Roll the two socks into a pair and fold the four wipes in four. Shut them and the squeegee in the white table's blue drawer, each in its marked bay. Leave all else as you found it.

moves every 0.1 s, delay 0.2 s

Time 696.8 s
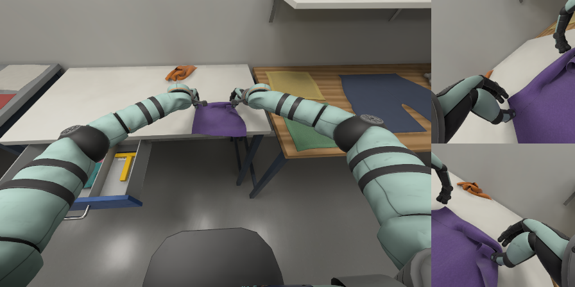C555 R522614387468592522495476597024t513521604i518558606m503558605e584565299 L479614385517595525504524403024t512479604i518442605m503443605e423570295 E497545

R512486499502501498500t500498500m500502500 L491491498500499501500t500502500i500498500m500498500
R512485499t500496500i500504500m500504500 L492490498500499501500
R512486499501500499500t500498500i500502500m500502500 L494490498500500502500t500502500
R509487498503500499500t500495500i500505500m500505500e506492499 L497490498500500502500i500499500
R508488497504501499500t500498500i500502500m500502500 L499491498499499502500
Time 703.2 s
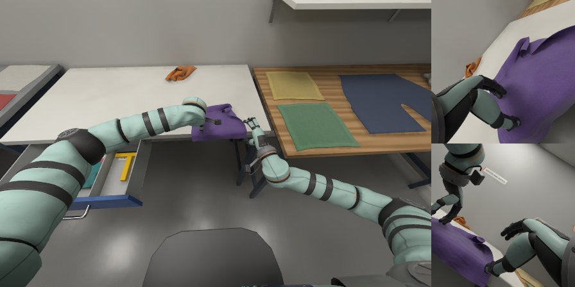C555 R531610340469557576498419559062t513502604i518576606m503577605e611594260 L485619357500600504506504400051t513494604i518430606m504430605e421572295 E497545

hold
L498496498504500501500t499502500i500498500m500498500
L497490497508501501500t499504500i500496500m500496500
L496485495512501500500t500502500
L496484492514501500500i500497500m500497500e487499496
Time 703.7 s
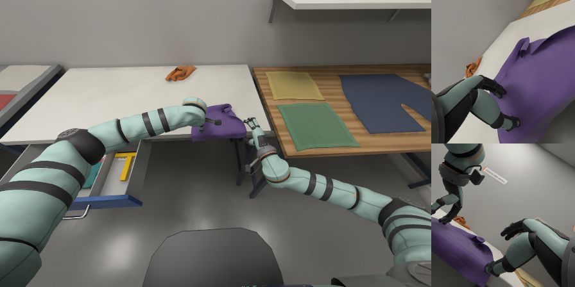C555 R531610340469557576498419559062t513502604i518576606m503577605e611594259 L485618356500600506506506400052t512494604i518429606m504429605e420572295 E497545

L496486490515502499500t501500500
L497488490516502498500t501501500
L496491488516501498500m500499500
L496493486515501497500i500498500m500498500
L496495484515501497500t500501500
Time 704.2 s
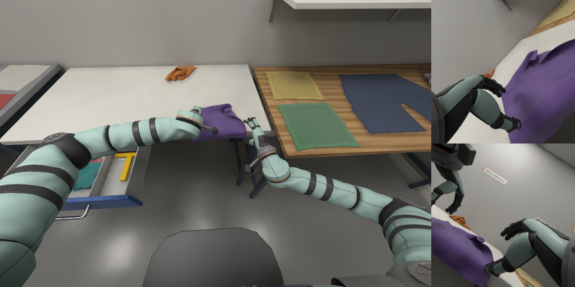C555 R532610340469557576498419559062t513502604i518576606m503577605e611594259 L484611353502595532504532405059t512496604i518425606m503425605e413573291 E497545

L497497483515501498500t500501500
L497498486512501498500e492508492
L498499489508501499500
L499499494504501500500
hold
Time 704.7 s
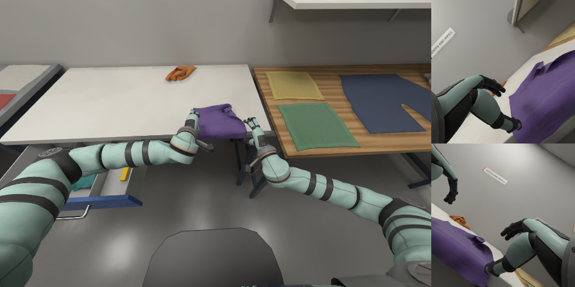C555 R532610340469557576498419559062t513502604i518576606m503577605e611594259 L482608346507583556504556417061t513498604i518424606m503423605e407579286 E497545

hold
hold
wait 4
R500501495501499500500i500501500 L499500492504500499500t500501500
R501503490503499500500t500499500m500501500 L498502484508501499500m500499500
R501505487504499500500 L498505478511501500500
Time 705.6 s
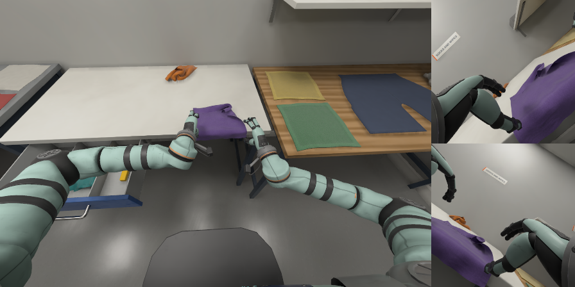C555 R532610340469557576497419559062t513502604i518576606m503577605e611594259 L482608345508580559503559420062t513498604i518423606m503423605e406580285 E497545

R501508487504499501500t500499500i500501500 L497508475514501500500t500501500i499499500m500499500e496516487
R501509490504499501500 L497510477515502499500e496514487
R501509492505499501500t500499500i500501500m500501500 L498511482515502499500t500501500i500498500m500499500e498514488
R501510494505500501500 L498511486515502499500e501513490
R500510496505500501500 L498512489514501499500e503512491
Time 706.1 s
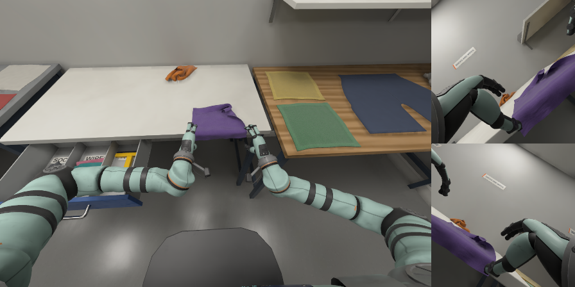C555 R532614335467551580497415553064t513501604i518577606m503577605e612597254 L481612334511564576503577436064t512499604i517423606m503422605e403588278 E497545

R500511498507499501500 L499513494514501500500e506512493
R500511500509499500500 L500514498515501500500e509513495
R500511504512500500500 L499516502515501500500e512514496
R500511507513500501500 L499516505514500500500e514513497
R499509507511500501500 L499514506511500501500
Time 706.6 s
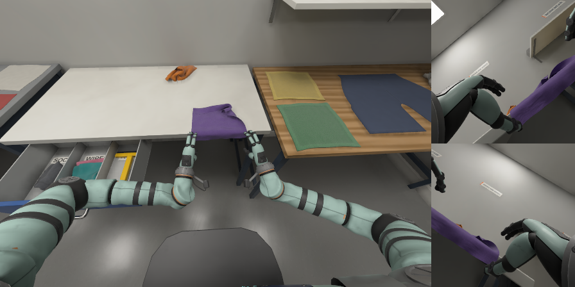C555 R533621334466538586498408540065t513501604i518578606m503578605e609601251 L480620331513540591502591460065t512499604i518421606m503422605e406595274 E497545

R499506505508500500500 L500510505508500501500
R499502502504500500500
hold
L499499499500500500500
hold
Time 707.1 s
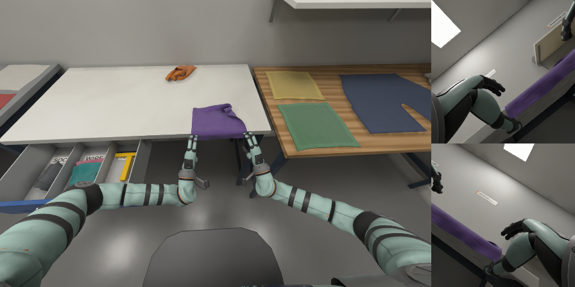C555 R532624337465525590498403526065t513501604i518578606m503578605e603605253 L480625334513525596501597474065t512499604i518421606m503422605e412600272 E497545

hold
hold
Le503492510
L500498499e507484519
Le510482522
Le511482521
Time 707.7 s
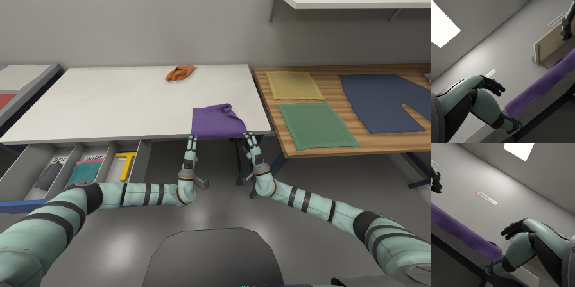C555 R532624337465525590498403526065t513501604i518578606m503578605e603605253 L480625334513525596501597474065t512499604i518421606m503422605e412599274 E497545

Le509487515
hold
hold
R499498503 L499498503
R499498507 L499498507
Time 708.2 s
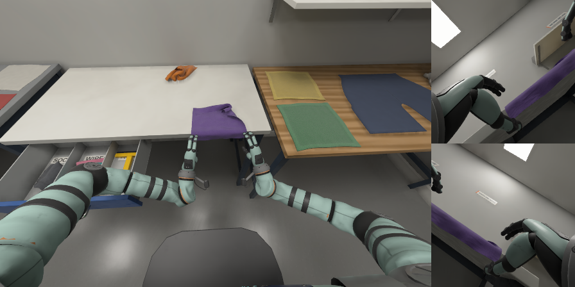C555 R532624337465525590498403526065t513501604i518578606m503578605e603605253 L480625334513525596501597474065t512499604i518421606m503422605e416591282 E497545

R499499510 L499499511e500501499
R498499512 L499499514e500503497
R498498514 L498498515e500502498
R498498513 L499498514e501502499
R499498510 L499499510e501502499
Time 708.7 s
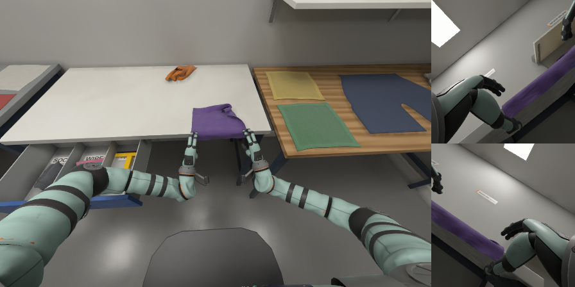C555 R532625342465525590499403526065t513501604i518578606m503578605e601605256 L480625339513525596501597474065t512499604i518421606m503422605e416592282 E497545

R499498506 L499498507e501502499
R499498502
hold
hold
hold
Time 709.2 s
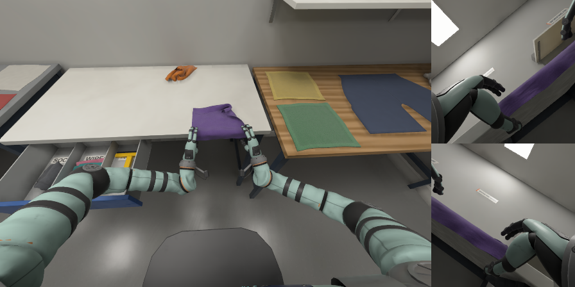C555 R531624347465525590498403526065t513501604i518578606m503578605e599605259 L480625344513525596501597474065t512499604i518421606m503422605e416593281 E497545

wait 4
Rt500502500m500499500 Lt500498500m500501500
Rt500507501i500497500m500498500 Lt500493500i500503500m500502500
R500498498t500503500m500497500 Lt500497500m500503500e499504497
Rt500505500 L500498498t500499500i500501500m500501500
Rt500499500i500500499 Lt500495500i500503500m500503500
Rt500503500i500498500m500498500 Lt500501500i500501500m500501500
Rt500509500i500494500m500496500 Lt500499500i500503500m500503500e499503497
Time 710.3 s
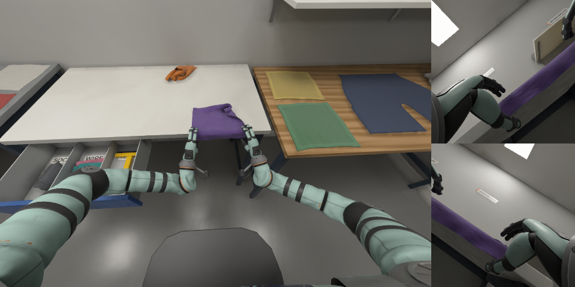C555 R531624346465525590498403526057t513506605i518575606m503575605e599605259 L480625344513525596501597474059t513495604i518424606m503424605e416593280 E497545

Rt500500499i500498500m500499500 L500498499t500497500i500501500m500501500
R500497498t500504500i500495500m500497500 L499497498t501491500i500504500m500503500e498503496
Rt500498500i500499500 Lt500498500m500504500e498504495
Rt500505500i500497500 Lt500499500i500499500m500501500
Rt500499500i499500500m500498500 Lt500502500i500502500m500502500
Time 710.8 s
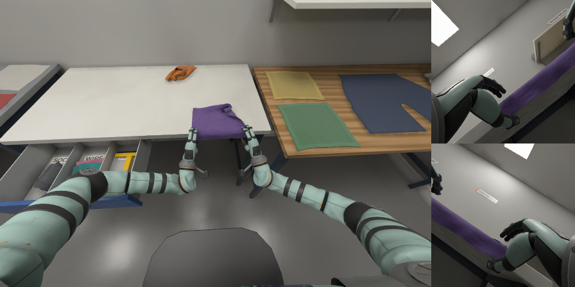C555 R532624346465525590498403526049t513509605i518570605m503572605e600605259 L480624344513526596501597474049t513489605i518428606m503427605e415595279 E497545

Ri500501500
Rt500501500i500499500 Lt500499500i500503500m500504500
R499498499t500506500i500496500m500498500 L500498498i500499500m500501500e499503497
Rt500501500i500498500m500498500 Lt500492499i500503499m500502499e499503496
Rt500505500i500497500m500497500 Lt500499500i500500499m500501500
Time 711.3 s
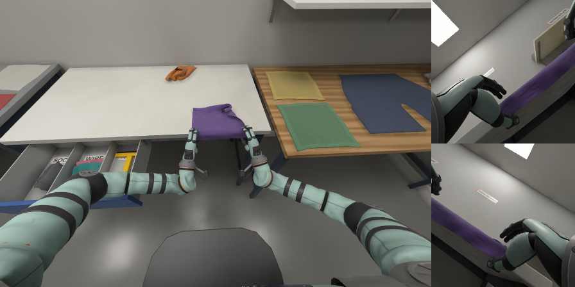C555 R532624346465525590498403526046t513511605i518569605m503570605e600605259 L480624344513525596501597474047t513490605i518430606m504431605e415595278 E497545

R500498499t501510498i500493499m500495499 L500498499t500495500i500504500m500503500
Rt500501500i500499500m500499500 L500498499t500501500m500502500
R500498499t500505499i500495499m500497499 Lt500497500m500501500
R500498498t499497500i500499500m500498500 L499498498t500491499i500506500m500503500
Rt500502500i500498500m500499500 Lt500501500i500501500m500501500
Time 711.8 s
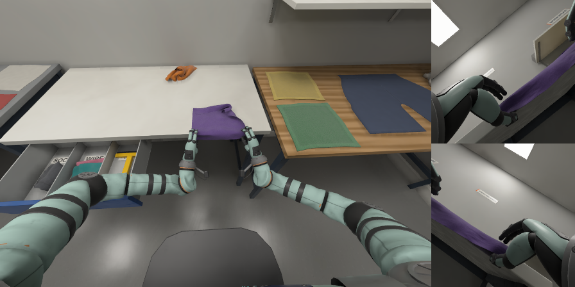C555 R531624346465525590498403526034t513518604i518564605m503566605e600605259 L480624344513525596501597474040t513486604i518433605m504434605e414596277 E497545

Rt500497501i500501501m500498501 L500498498t500494499i500505499m500503499
Rt500499500i500500501 L500498499t500502500i500502500m500502500
Rt500502500i500498500m500499500 Lt500498500i500502500m500501500
Rt500501500i500499500m500499500 L500498499t500493499i500505499m500502500
Rt500499500 Lt500502500i500499500
Rt500499500m500499500 Li500499500m500501500
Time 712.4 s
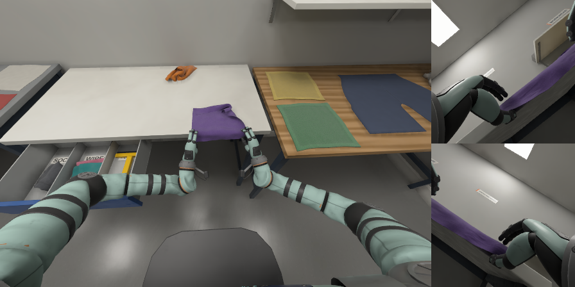C555 R532624346465525590498403526032t513517604i518562606m503563606e600605259 L480624343513525596501597474031t513481604i518439605m504437605e414596277 E497545

Rt500499500
hold
hold
R499497499i500499500 L499498499t500499500i500501500m500502500
Rt500506499i500495499m500498499 L499497498t500497500m500501500
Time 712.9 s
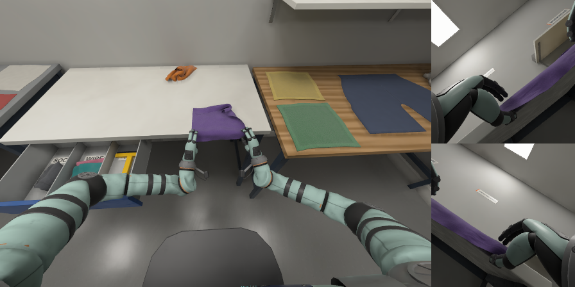C555 R532624346465525590498403526032t513517604i518561606m503562605e600605259 L480624343513525596501597474032t513483604i518439605m504438605e414596277 E497545

R500497498t501512498i500491498m500495499 L500497497t500499500
R500497498t501519495i500488497m500493498 L500497497t500496500i500504500m500504500
R500497498t501516495i500490497m500493498 L500496497
R500496498t501511497i500492498m500494499 L500496497i500504500m500504500
L499497497t500497500i500504500m500504500
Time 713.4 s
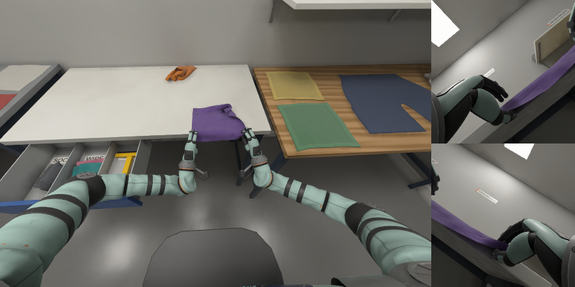C555 R531623346465525590498403526010t514531601i518551603m503556604e600605259 L480623342513525596501597474026t513480604i518441605m504441605e414596277 E497545

R500497498t500504499i500495499m500497500 L499497497t500495500i500504500m500504500
R500497498t501506499i499494499m500497500 L500497497t500497500i500504500m500504500
R500496498t501506498m500497499 L500496497t500497500i500504500m500504500
Rt501507498i499493498m500497500 L500496497t499498500i500504500m500504500
R500497498t501508497i500492497m500497500 L500497497t499497500i500504500m500504500
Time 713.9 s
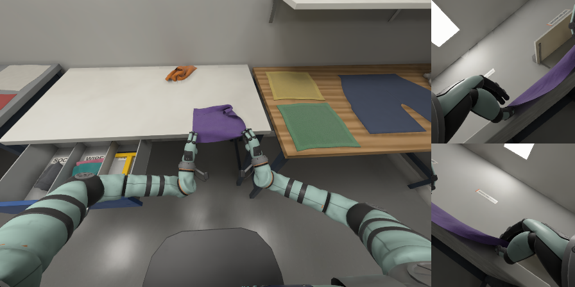C555 R532622345465525590498403526000t514536601i517547603m503550603e601604258 L480622341513525596501597474015t513475604i518447605m504447605e413596277 E497545

R499497498m500497500 L500497497i500504500m500504500
R499497499t501509496i500491497 Lt500497500i500504500m500504500
Rt501509497m500497499 Lt500497500i500505500m500504500
Lt500497500i500505500m500504500
Rt501510496i499491497m500497499 Lt500497500i500505499m500504500
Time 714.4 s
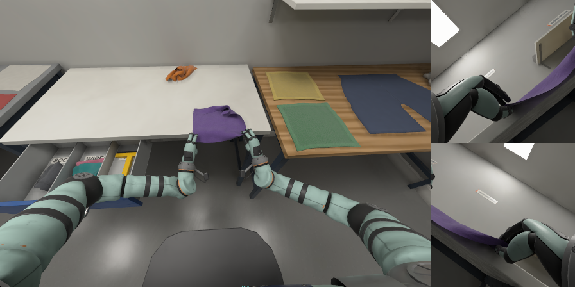C555 R531622345465525590498403526000t514536601i518547604m503548604e601604258 L480621340513525596501597474006t513471604i518453605m504453605e412596277 E497545

Rt501511496i499490497 Lt500497500i500505499m500505500
Rm501496499 Lt500496500i500504499m500505500
Ri500490496 Lm500505500
Rt502512495i500489496 Lt500495500i500504499
Rt501513495m500497499 Lt500494500
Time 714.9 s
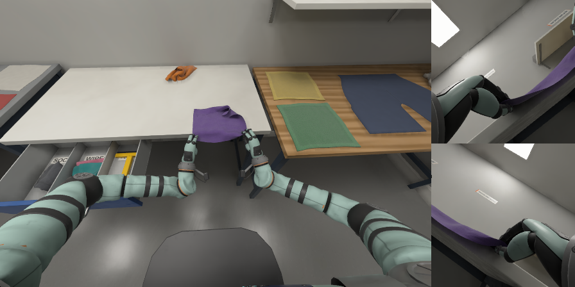C555 R531621345465525590498403526000t513535602i517546605m504546603e601604258 L480621340513525596501597474000t513469605i518458605m504459606e412596277 E497545

Rt501513495 Lt501493498i499504499m500503498
Rm500496499 Lt502484494i498510496m500506496
Ri499489495 Lt502477490i497515493m501509495
Rt501514494i499488495
hold
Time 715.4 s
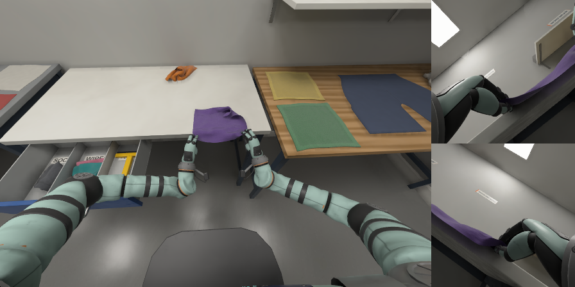C555 R531621345465525590498403526000t514535603i518546605m504545604e601604258 L480621340513525596501597474000t513467605i518459605m503461605e412596277 E497545

hold
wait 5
R500493501496500500500 L499493501496500500500
R500486504492500500500 L499486504492500499500
R500479506488500499500 L499478507488500499500
R500474508486500499500e514483508 L499473510485500499500e487474513
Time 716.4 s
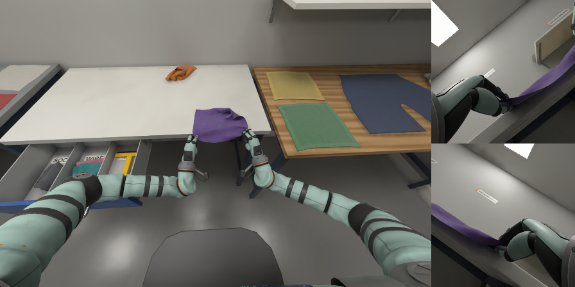C555 R532621345465527590499404528000t514536603i517546605m504545604e602604258 L480620341513528595501596472000t512467605i519459605m503464604e411595277 E497545

R498471509485500499500e513480513 L499470511485500499500e488471514
R498469510484500499500e511477517 L499469512484500499500e490471513
R499468510483500499500e510473520 L499468513484500499500e491470512
R499467509484500499500e509468523 L499467512484500499500e492470511
R499466507484500499500e508464524 L499465508485500499500e493470510
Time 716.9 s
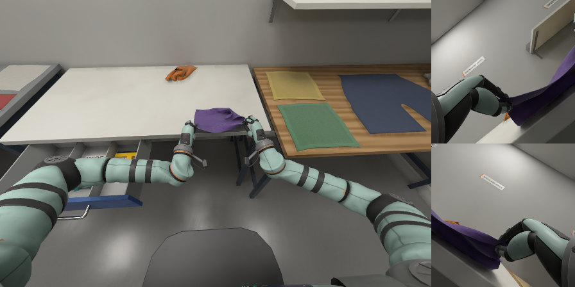C555 R531608350466550579497415553000t514536603i517546605m504545604e609594263 L480608346513552584503585447000t512466605i519459605m503464604e404581283 E497545

R499465504485500500500e507462522 L500465505485500499500e495470509
R499464501486500500500 L500464502487500500500e496471508
R500464500488500499500 L499463500489500500500e497471507
R500463500489500499500 L499462500489500499500e498470506
R499461500489500499500m500497499 L500461500489500499500e500469505
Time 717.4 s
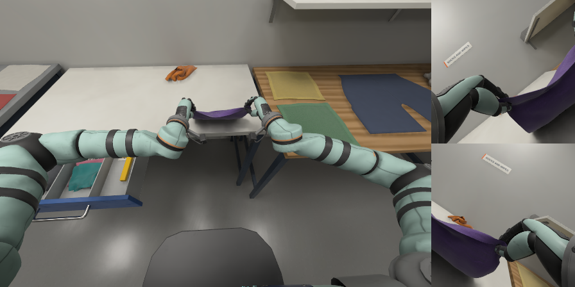C555 R531590353466571562497434575000t514536603i517546605m504545604e613575275 L480590350514574566504566425000t512466605i519458605m503464604e401565288 E497545

R499459499489500500500 L499460500489500500500e501468504
R500458499489500500500 L499458500489500499500e503468504
R500458499489500499500 L500457500489500499500e503467503
R499458499489500499500 L500458500490500500500
R499465498491500500500 L499465499492500500500
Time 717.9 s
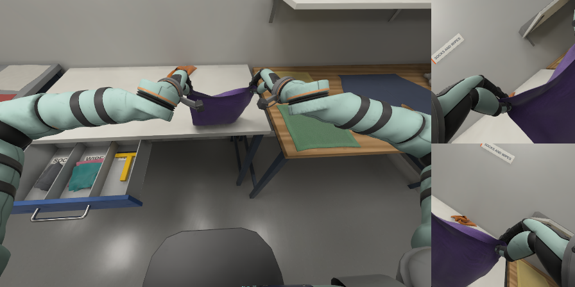C555 R531570353467582546496450587000t514536603i517546605m504544604e614554281 L479569350515585550504550413000t512466605i519458605m503464604e401547290 E497545

R499476498494500500500 L499476498494500499500
R499487499497500500500 L500487499
R500495499 L500495499
hold
hold
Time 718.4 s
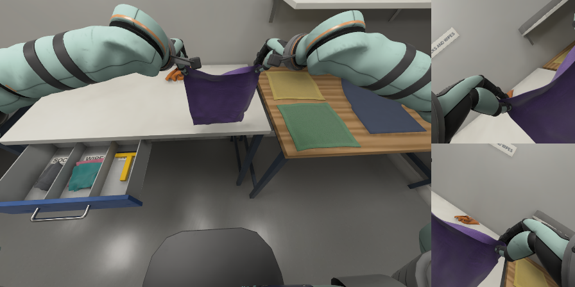C555 R531555353468588534496463593000t514536603i517546605m504544604e612541284 L479554350516591538504538407000t512466605i519458605m503464604e402536291 E497545

hold
hold
hold
hold
hold
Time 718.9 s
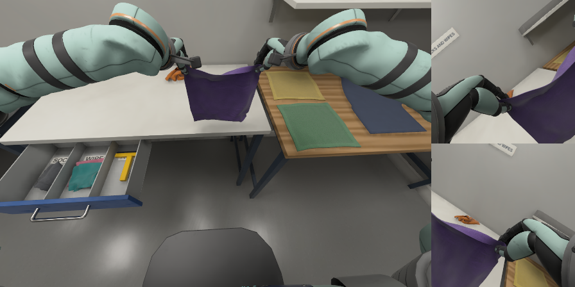C555 R531554352468588534496463593000t514536603i517546605m504544604e612541284 L480554350516591538504538408000t512466605i519458605m503464604e402536291 E497545

hold
hold
hold
hold
hold
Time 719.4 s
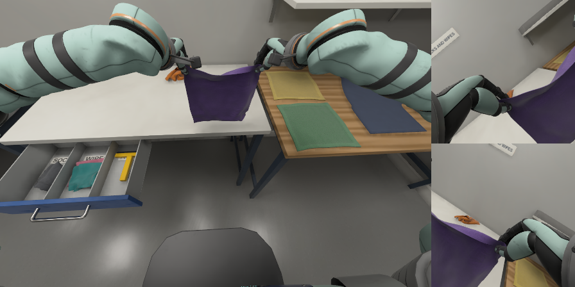C555 R531554352468588534496463593000t514536603i517546605m504544604e612541284 L480554350516591538504538408000t512466605i519458605m503464604e402536291 E497545

hold
hold
hold
hold
hold
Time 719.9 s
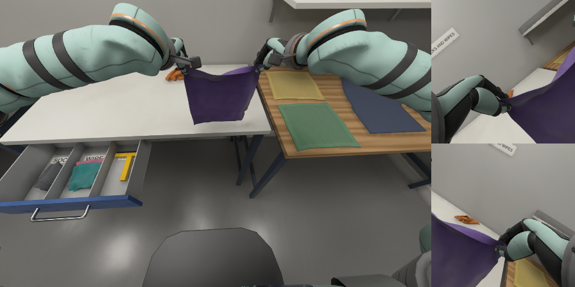C555 R531554352468588534496463593000t514536603i517546605m504544604e612541284 L480554350516591538504538408000t512466605i519458605m503464604e402536291 E497545

hold
hold
hold
hold
R500499492 L500499492
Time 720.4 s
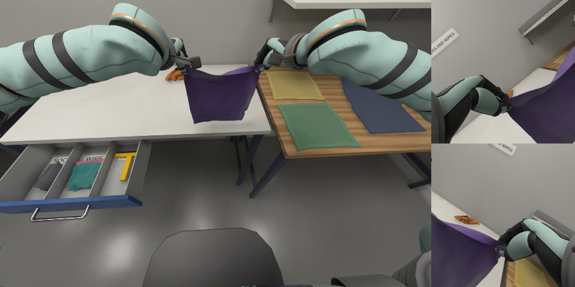C555 R531554352468588534496463593000t514536603i517546605m504544604e612541284 L480554350516591538504538408000t512466605i519458605m503464604e402536291 E497545

R500501483 L500501484
R501503476 L501503476
R502505472 L501505472
R501508473 L500507473
R501510478 L500509477
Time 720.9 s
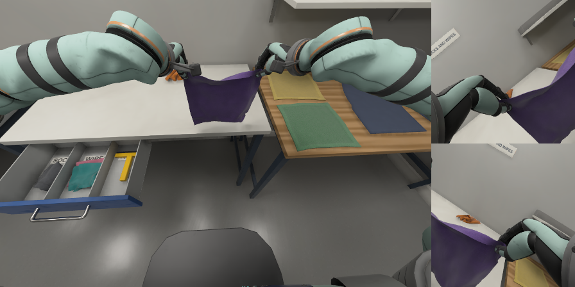C555 R531556346468588534496462593000t514536603i517546605m504544604e614541281 L480555344516591538504538408000t512466605i519458605m503464604e401535290 E497545

R501511484 L500511484
R500512490 L500513490
R499516494 L500516494
R499520496 L500520496
R500524497501500500500 L500524497501500500500
